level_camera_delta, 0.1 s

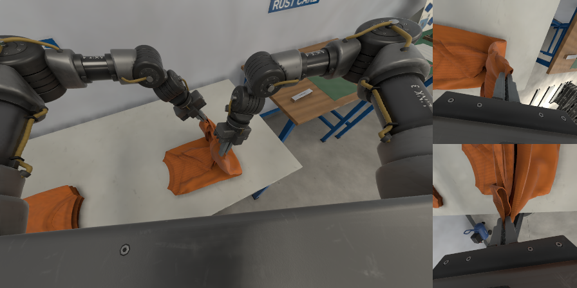R 25 484 267, -29 92 -28, 85 38 37, 5. L -57 485 433, 42 89 18, 81 -46 35, 3. Base. Head -5 58. Camera 733, 0 85 53, 100 0 0

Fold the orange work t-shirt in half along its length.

R496503498500501500497 L497503499500500501498 B500500500
